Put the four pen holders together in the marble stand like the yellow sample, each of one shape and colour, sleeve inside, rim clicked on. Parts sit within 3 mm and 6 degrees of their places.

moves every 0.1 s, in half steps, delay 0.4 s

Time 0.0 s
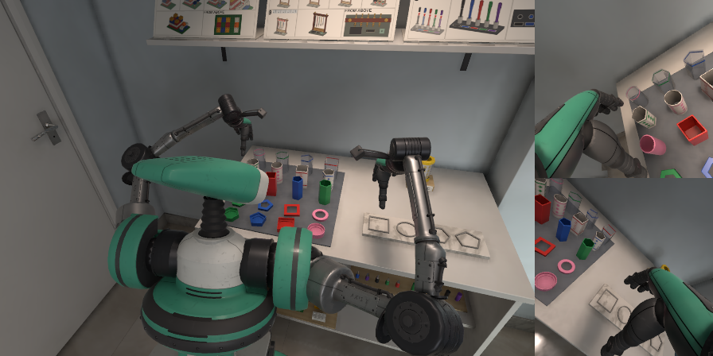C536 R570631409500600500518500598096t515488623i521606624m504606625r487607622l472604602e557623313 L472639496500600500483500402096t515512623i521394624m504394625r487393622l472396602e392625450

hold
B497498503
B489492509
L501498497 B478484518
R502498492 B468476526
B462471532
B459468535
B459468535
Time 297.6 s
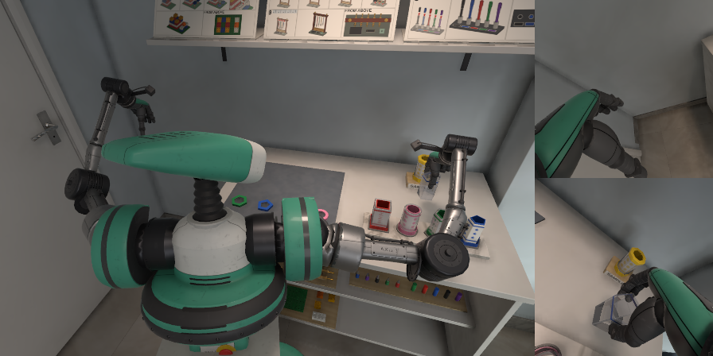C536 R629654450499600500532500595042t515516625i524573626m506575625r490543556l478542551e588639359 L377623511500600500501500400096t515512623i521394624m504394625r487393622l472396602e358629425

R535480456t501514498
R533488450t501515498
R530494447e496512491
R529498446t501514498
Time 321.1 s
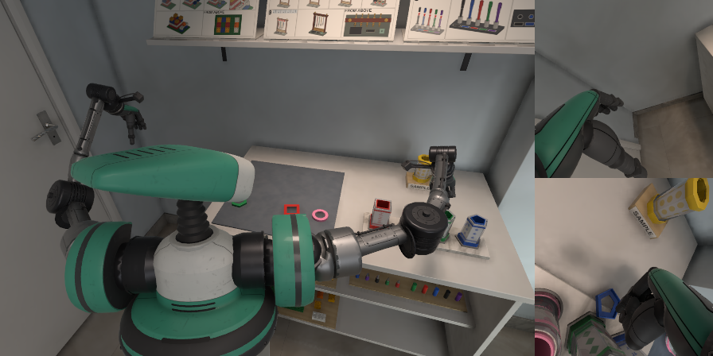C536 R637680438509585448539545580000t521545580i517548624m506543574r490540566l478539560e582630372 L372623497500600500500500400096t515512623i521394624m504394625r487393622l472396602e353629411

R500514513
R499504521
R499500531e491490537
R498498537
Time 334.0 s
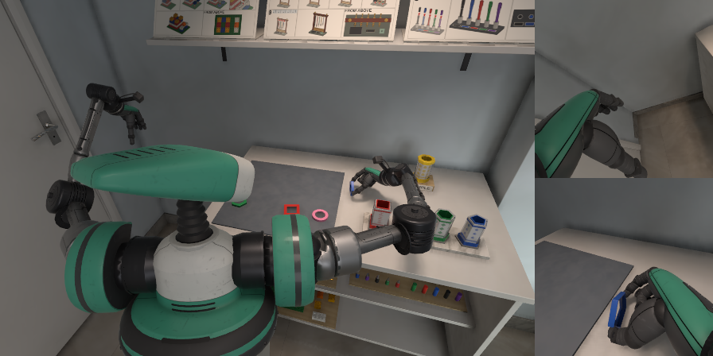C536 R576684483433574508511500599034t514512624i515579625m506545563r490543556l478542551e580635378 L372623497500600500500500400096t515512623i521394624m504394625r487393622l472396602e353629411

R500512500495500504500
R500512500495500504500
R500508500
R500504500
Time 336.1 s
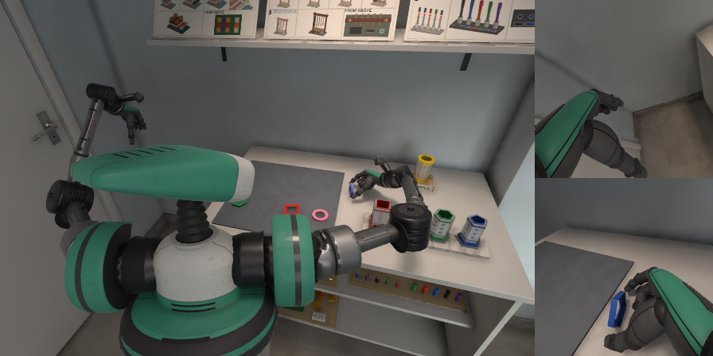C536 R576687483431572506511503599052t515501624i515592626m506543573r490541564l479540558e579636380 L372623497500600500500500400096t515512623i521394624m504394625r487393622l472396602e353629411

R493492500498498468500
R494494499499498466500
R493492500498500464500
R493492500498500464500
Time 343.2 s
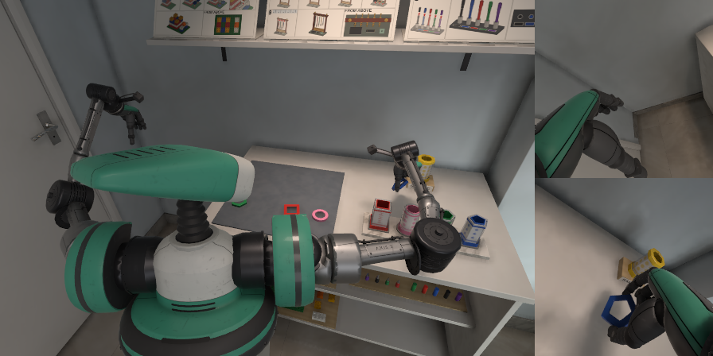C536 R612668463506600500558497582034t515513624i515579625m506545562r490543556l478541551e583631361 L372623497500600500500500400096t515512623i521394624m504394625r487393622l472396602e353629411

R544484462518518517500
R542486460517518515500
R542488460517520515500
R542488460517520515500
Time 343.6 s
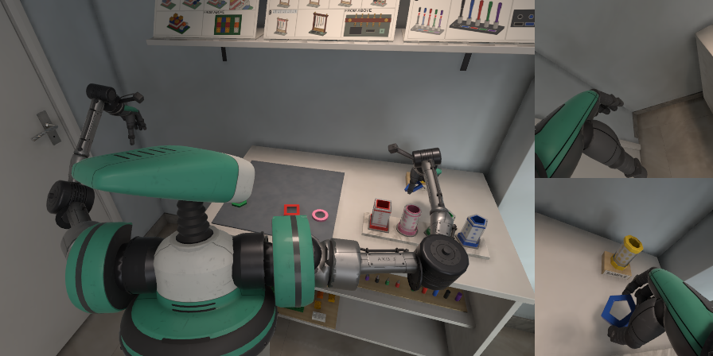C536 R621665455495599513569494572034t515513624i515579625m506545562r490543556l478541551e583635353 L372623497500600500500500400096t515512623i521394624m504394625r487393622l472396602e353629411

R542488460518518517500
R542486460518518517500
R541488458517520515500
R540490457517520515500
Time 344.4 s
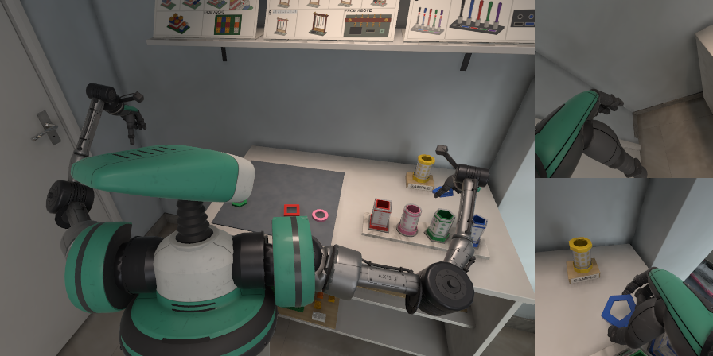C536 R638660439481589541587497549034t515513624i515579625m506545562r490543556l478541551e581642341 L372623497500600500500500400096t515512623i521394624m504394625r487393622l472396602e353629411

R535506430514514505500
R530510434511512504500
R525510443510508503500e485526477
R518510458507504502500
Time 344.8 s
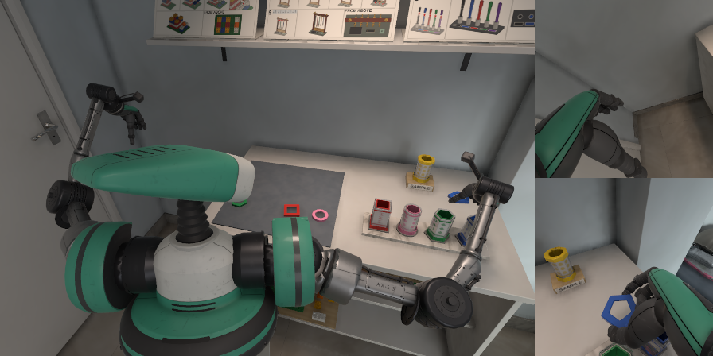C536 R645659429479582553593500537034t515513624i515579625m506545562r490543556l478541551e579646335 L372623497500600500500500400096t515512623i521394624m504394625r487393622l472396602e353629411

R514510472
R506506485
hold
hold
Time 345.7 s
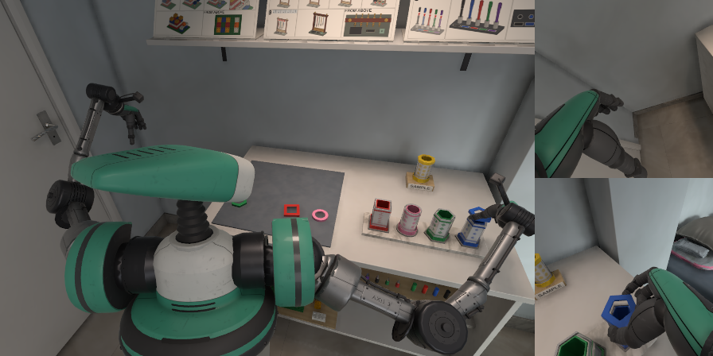C536 R652662414481576562595500530034t515513624i515579625m506545562r490543556l478541551e575653327 L372623497500600500500500400096t515512623i521394624m504394625r487393622l472396602e353629411

R500510500
R500508500
R500506500
R499506498
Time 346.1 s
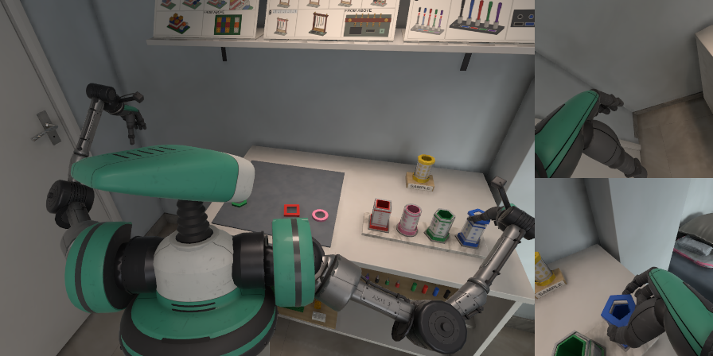C536 R653664414479575562595501531033t516514625i515579625m506545562r490543556l478541551e575653328 L372623497500600500500500400096t515512623i521394624m504394625r487393622l472396602e353629411

R499506498
R500506500
R500504500
hold
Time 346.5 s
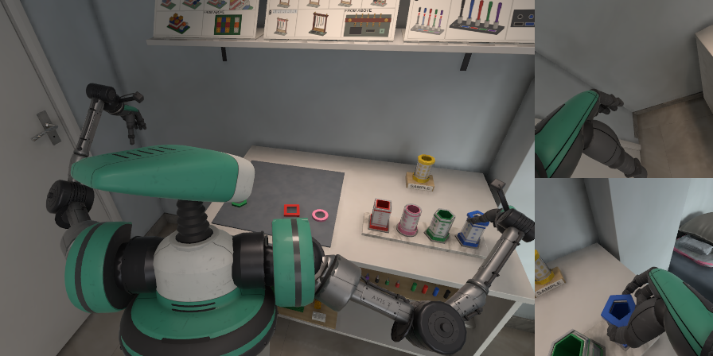C536 R653666414479575562595501531033t516514625i515579625m506545562r490543556l478541551e574654328 L372623497500600500500500400096t515512623i521394624m504394625r487393622l472396602e353629411

Rt500512498
hold
Rt500509499i501491499
Rt500503500i500497500
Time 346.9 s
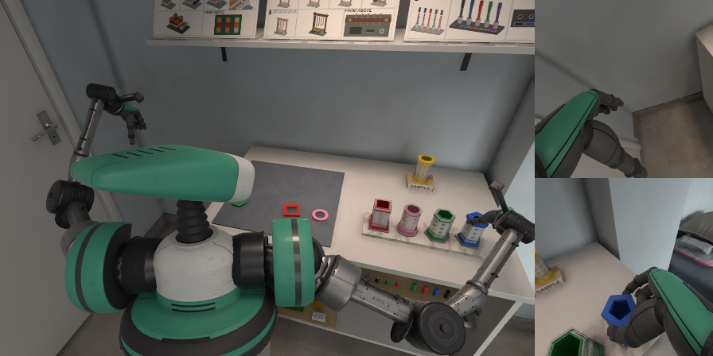C536 R653667414479575562595501531033t516514625i515579625m506545562r490543556l478541551e574654327 L372623497500600500500500400096t515512623i521394624m504394625r487393622l472396602e353629411

Rt500499500i500501500
Rt500499500i500501500
Rt500498500i500502500
Rt500498500i500502500
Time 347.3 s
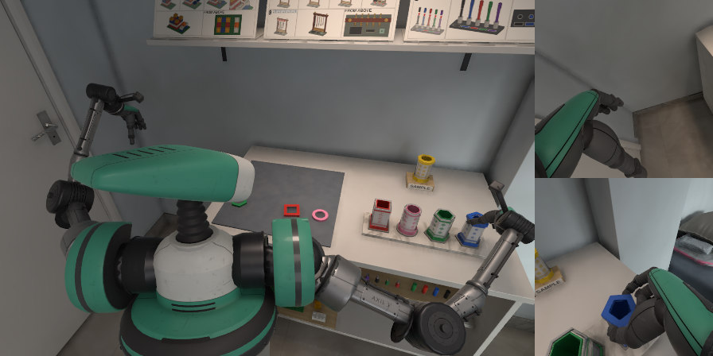C536 R653667414479575562595501531033t516514624i515580625m506545562r490543556l478541551e574654327 L372623497500600500500500400096t515512623i521394624m504394625r487393622l472396602e353629411

Rt500494500i500506500m500499502r500499501l500499501
Rt500492500i500508500m500499506r500499502l500499504
Ri500507500m500499509r500498506l500499503
Rt499496500m500499507r500499504l501499506
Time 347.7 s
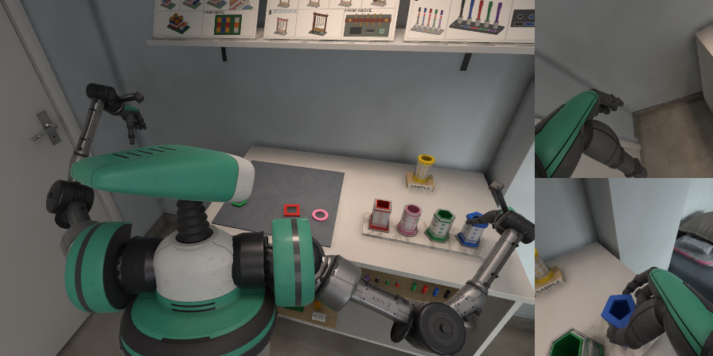C536 R653667414479575562595501531037t516511624i515582626m506545562r490543556l478541551e574654327 L372623497500600500500500400096t515512623i521394624m504394625r487393622l472396602e353629411

Rm500500506r500499507l501499504
Rr500499505l501499504
R500498500
R500484500m500500501
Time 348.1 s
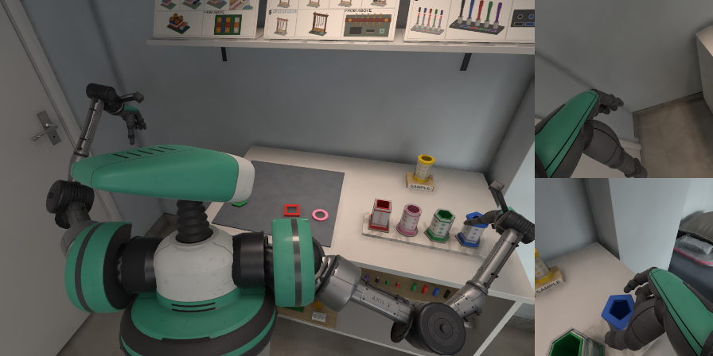C536 R653667414479575562595501531048t516504624i515590626m506543569r490541560l478540554e574654327 L372623497500600500500500400096t515512623i521394624m504394625r487393622l472396602e353629411

R500468500r500500501l500500501
R500458500
R499460498
R500474500
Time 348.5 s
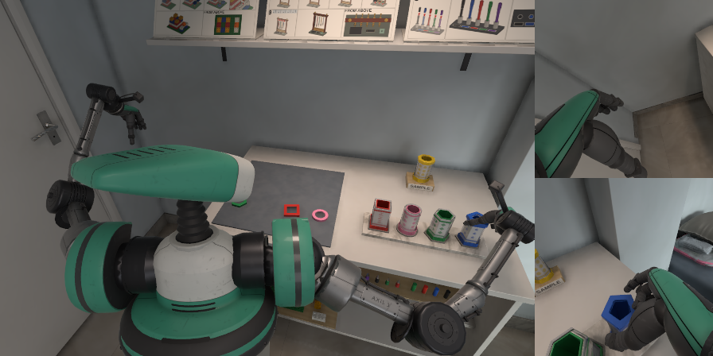C536 R653667414479575562595501531049t515503624i515590626m506544574r490540565l479539559e574654327 L372623497500600500500500400096t515512623i521394624m504394625r487393622l472396602e353629411

hold
R500500500
hold
hold
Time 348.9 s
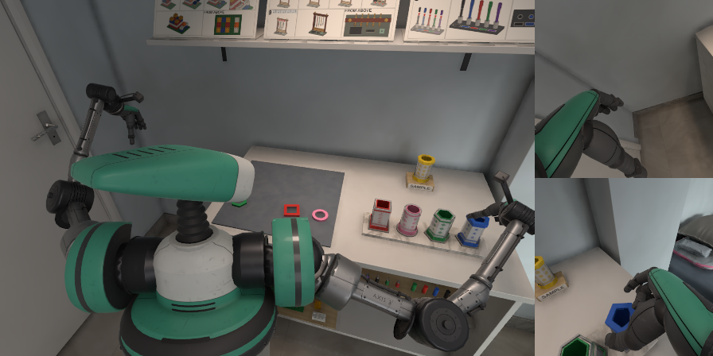C536 R653659414479575562595501531049t515503624i515590626m506543574r490540566l478539560e575651328 L372623497500600500500500400096t515512623i521394624m504394625r487393622l472396602e353629411

Rt500499500i501503500m500500504
Rt500494500i504508500m499505522
Rt500489500i506512500m499528544
Rt500487499i507512499m500552545
Rt500491498m501556528
Ri503503499m501539508
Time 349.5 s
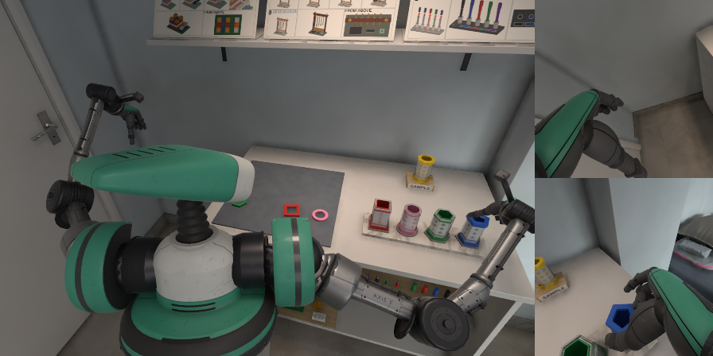C536 R653659414479575562595501531049t515503624i515591626m506543575r490540566l478539560e576651328 L372623497500600500500500400096t515512623i521394624m504394625r487393622l472396602e353629411

Rm501518500
hold
hold
hold
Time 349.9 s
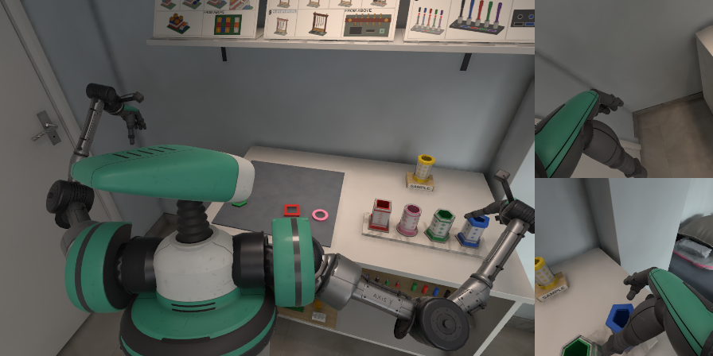C536 R653659414479575562595501531092t515490624i522605625m505588625r490540566l478539560e576651328 L372623497500600500500500400096t515512623i521394624m504394625r487393622l472396602e353629411

hold
R500498500498492497500t500508502i500499500m500497500
R500498500492486493500t500511502i500497500m500495500
R501498502490484490500m500495500
R501500502489482489500t500506500i501501499m500494500
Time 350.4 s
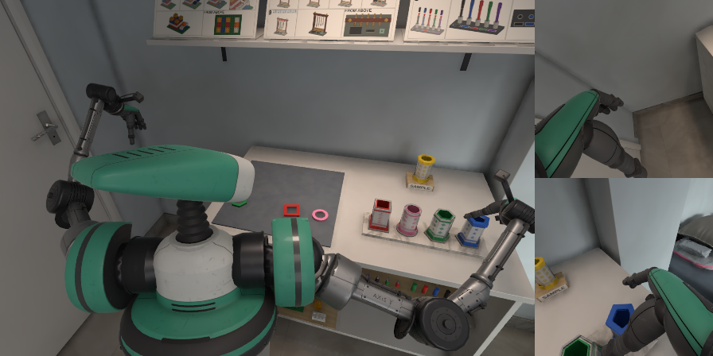C536 R653659414479575562595501531096t515488623i523603625m506606625r490540566l478539560e576651328 L372623497500600500500500400096t515512623i521394624m504394625r487393622l472396602e353629411

R501500502486478485500t500504500i501503498m500494500e507494520
R500498503484472482500t500504500m500495500
R500498503484470482500t500506500i500508498m500495500
R500500503484470482500m500495500
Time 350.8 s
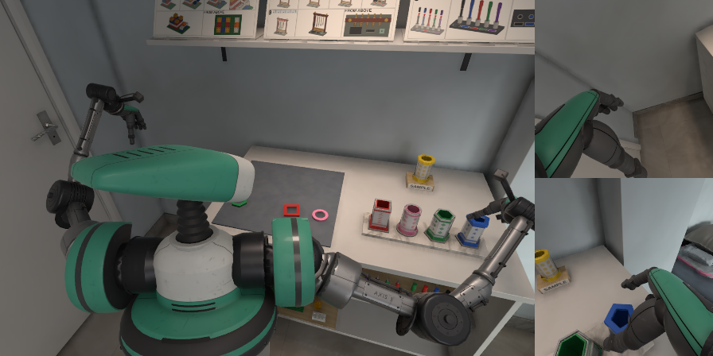C536 R653659414477580556592498540085t515498625i523596627m506601625r490540566l478539560e577650330 L372623497500600500500500400096t515512623i521394624m504394625r487393622l472396602e353629411

R498500504483470481500t500505500m500495500
R498500504481472482500t500505500m500495500
R498498504481472482500m500495500
R498498501484470482500t500504500m500495500
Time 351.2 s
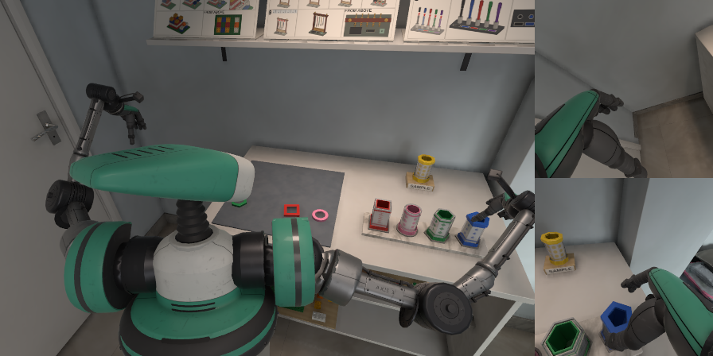C536 R653659414477588542581493558078t515504624i523599627m506595625r490540566l478539560e579647334 L372623497500600500500500400096t515512623i521394624m504394625r487393622l472396602e353629411

R497500502484470482500t500504500m500495500
R498500504483470481500m500495500
R500500503481470482500t500503500m500495500
R497500502482472483500t500503500m500495500
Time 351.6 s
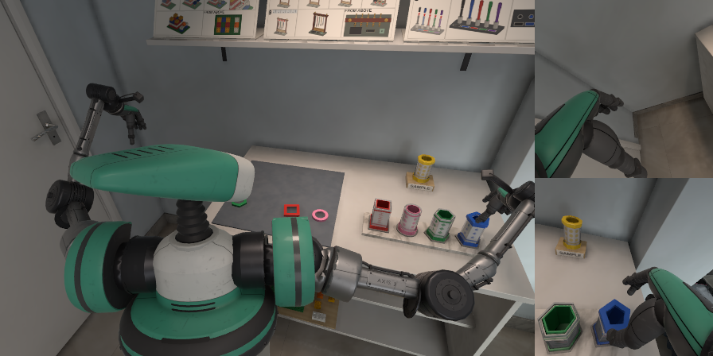C536 R653660414482594527568492573072t515509624i523603625m506589625r490540566l478539560e581643338 L372623497500600500500500400096t515512623i521394624m504394625r487393622l472396602e353629411

R497500502485474484500m500495500
R498502501487478487500t500503500m500495500
R498508501490484490500m500495500
R498514501494490492500t500502500m500495500
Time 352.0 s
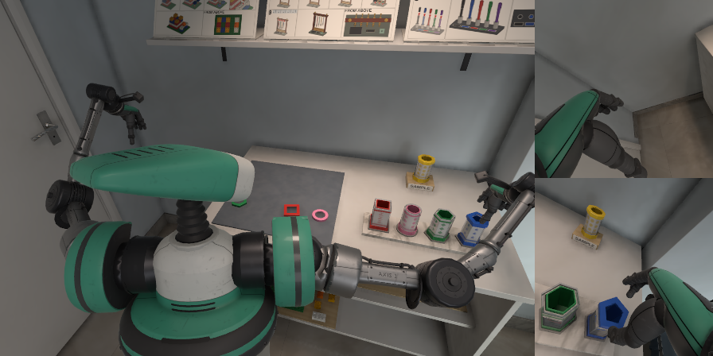C536 R653660414491599510547496588065t515513624i523603625m506582625r490540566l478539560e582639343 L372623497500600500500500400096t515512623i521394624m504394625r487393622l472396602e353629411

R499512498t500502500m500495500
R500504497500498500500t500502500m500495500
Rt500502500m500495500
Rt500502500m500495500
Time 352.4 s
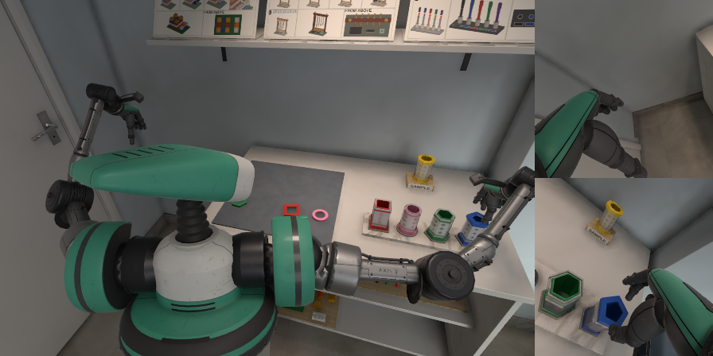C536 R653661414499600500534500594059t515516624i523603625m506576625r490540566l478539560e582637345 L372623497500600500500500400096t515512623i521394624m504394625r487393622l472396602e353629411

Rt500502500m500495500
Rt500503500m500495500
Rm500495500
Rt500503500m500495500
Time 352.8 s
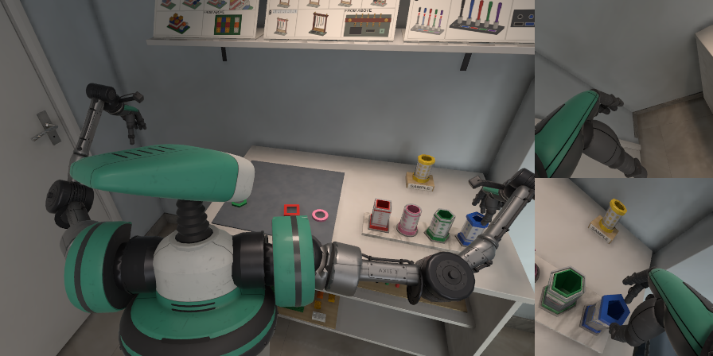C536 R653662414500600500532500595054t515518624i523603625m506570625r490540566l478539560e582638345 L372623497500600500500500400096t515512623i521394624m504394625r487393622l472396602e353629411

Rt500503500m500495500
Rm500495500
Rt500503500m500495500
Rt500503500m500495500
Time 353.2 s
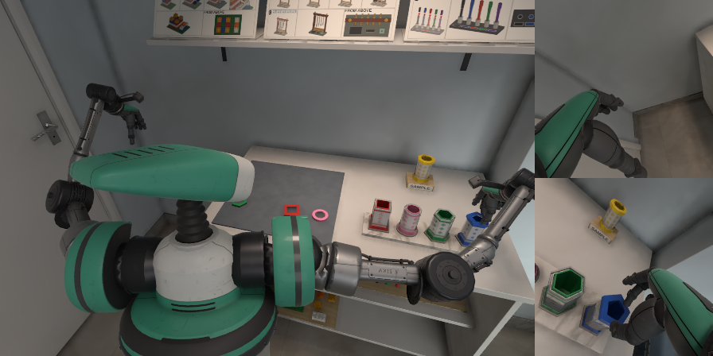C536 R653662414500600500532500595048t515520624i523603625m506564625r490540566l478539560e582638345 L372623497500600500500500400096t515512623i521394624m504394625r487393622l472396602e353629411

Rt500503500m500495500
Rt500503500m500495500
Rt500503500m500495500
Rt500503500
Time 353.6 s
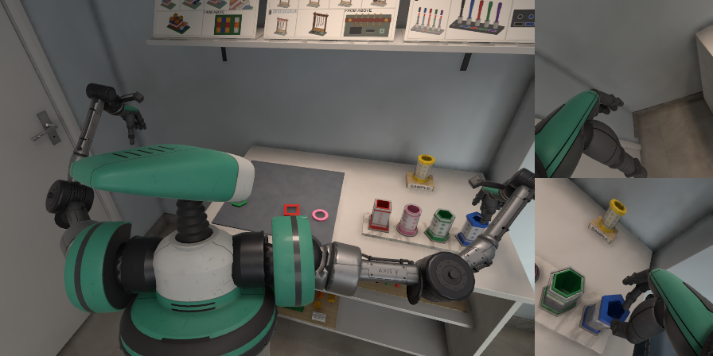C536 R653662414500600500532500595042t515523624i523603625m506558625r490540566l478539560e582638345 L372623497500600500500500400096t515512623i521394624m504394625r487393622l472396602e353629411

Rt500503500
Rt500504500
hold
Rt500503500
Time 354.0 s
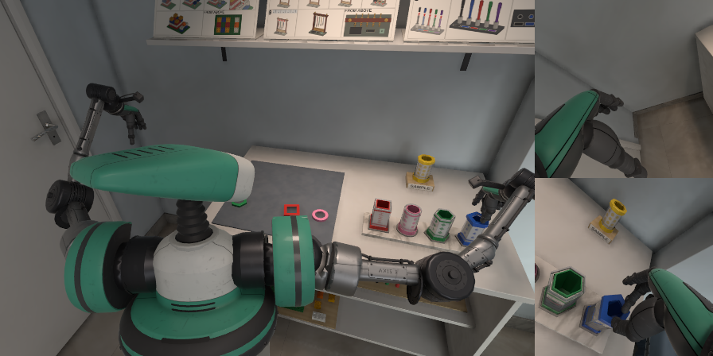C536 R653662414500600500532500595036t515527625i523603625m506552625r490540566l478539560e582638345 L372623497500600500500500400096t515512623i521394624m504394625r487393622l472396602e353629411

Rt500503500
Rt500504500
hold
Rt500504500
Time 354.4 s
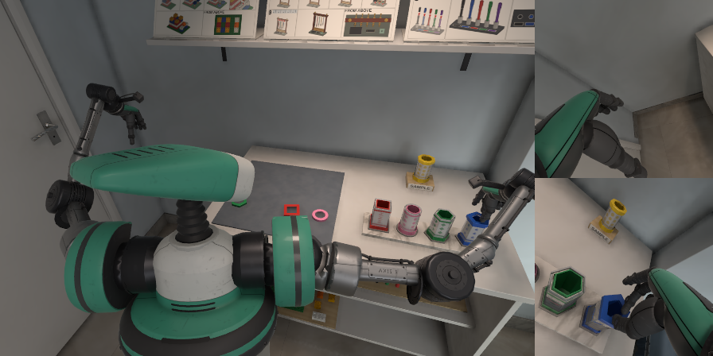C536 R653662414500600500532500595031t515531625i523603625m506551625r490540566l478539560e582638345 L372623497500600500500500400096t515512623i521394624m504394625r487393622l472396602e353629411

Rt500503500
Rt500504500
Rt500504500
hold
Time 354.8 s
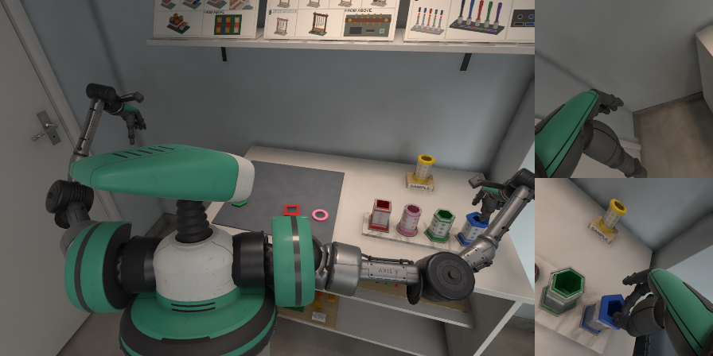C536 R653662414500600500532500595027t515535625i523603625m506551625r490540566l478539560e582638345 L372623497500600500500500400096t515512623i521394624m504394625r487393622l472396602e353629411

Rt499504500
Rt500501500
Rt500505498i500497501m500497499r500500499l500500499
Rt500503500m500499500r500499500l501500500
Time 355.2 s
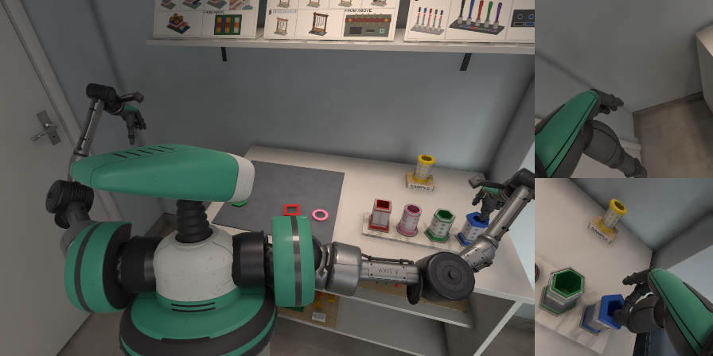C536 R653662414500600500532500595023t516539625i523603625m506551625r490540566l478539560e582638345 L372623497500600500500500400096t515512623i521394624m504394625r487393622l472396602e353629411

Ri500496500r500499500
Rr500500501
Ri500498499
Ri500497499
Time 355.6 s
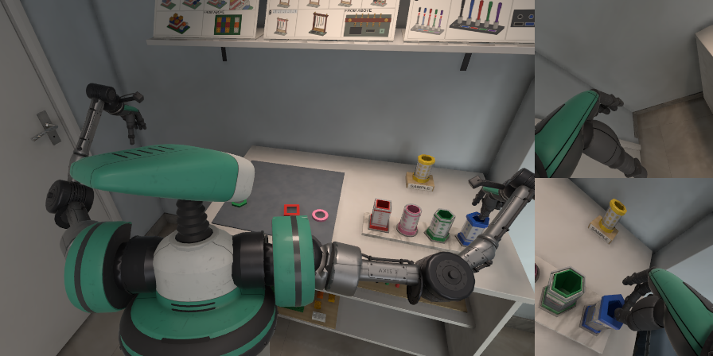C536 R653662414500600500532500595019t516542624i523602626m506550625r490540566l478539559e582638345 L372623497500600500500500400096t515512623i521394624m504394625r487393622l472396602e353629411

Ri500495500
Ri500495500
Ri501494500
Ri500495500
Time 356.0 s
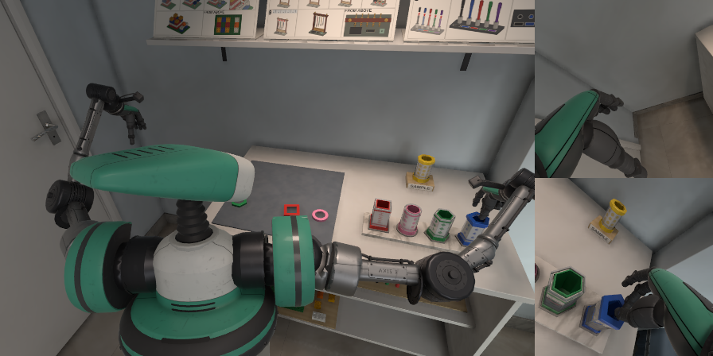C536 R653662414500600500532500595017t515542625i523597625m506551626r490540566l479539560e582638345 L372623497500600500500500400096t515512623i521394624m504394625r487393622l472396602e353629411

Ri500494500
Ri500494500
Ri500495500
Ri500495500
Ri500495500
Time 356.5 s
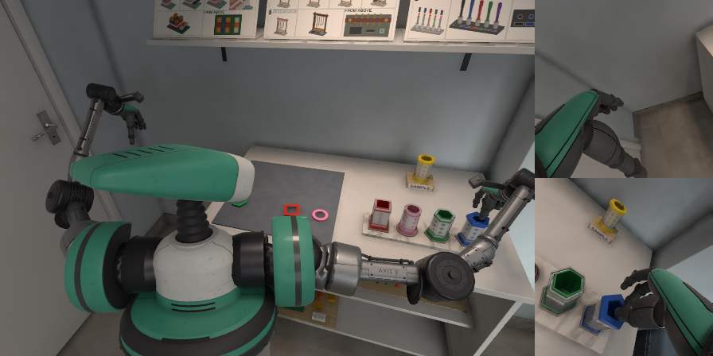C536 R653662414500600500532500595013t515542625i524590625m506551626r490540566l479539560e582638345 L372623497500600500500500400096t515512623i521394624m504394625r487393622l472396602e353629411

Ri500495500
Ri500495500
Ri500495500
Ri500495500
